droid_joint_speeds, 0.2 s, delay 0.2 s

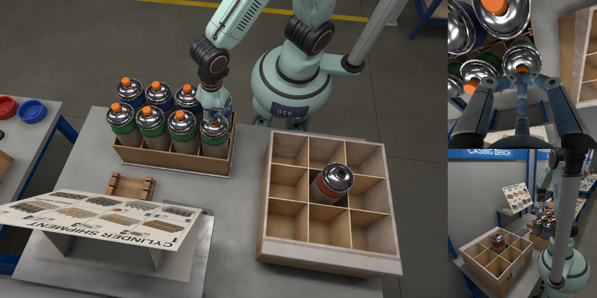R joints 43 12 120 4 46 -90, 293 -268 354, -1 0 -100, 71 70 0, 0, tips 0 -9 144, 6 3 144, -6 4 144. Torso joints 322. Base. Camera 792 -156 1083, -47 -7 -88, -16 99 0

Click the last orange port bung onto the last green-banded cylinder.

[0.00, -0.01, 0.00, 0.00, 0.02, 0.00, 0.92, 0.000, -0.007, -0.002, 0.006, 0.004, 0.000, -0.010, 0.003, -0.001, 0.000, 0.000, 0.000, 0.00]
